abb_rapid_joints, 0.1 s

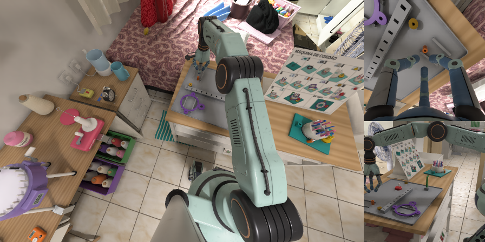R joints -23 63 38 -3 73 18, 624 269 100, -1 -1 -100, 100 9 -1, 24, tips 0 -20 147, 17 10 147, -18 10 147. Torso joints 280. Base. Camera 27 226 704, 35 9 -93, 26 -96 0
MoveAbsJ [-22.9,62.6,38.1,-3.2,73.0,18.4], vmax, fine, tool0;
g_MoveTo 23.8;
Set_thumb [0.0,-19.8,147.0];
Set_index [17.1,9.9,146.6];
Set_middle [-17.5,10.1,146.7];
Set_torso [280.0];
Set_base [0.0,0.0,0.0];

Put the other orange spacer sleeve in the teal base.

MoveAbsJ [-22.8,64.6,38.5,-2.9,70.0,18.1], vmax, fine, tool0;
g_MoveTo 24.0;
Set_index [17.5,9.4,146.6];
Set_middle [-17.6,10.2,146.6];
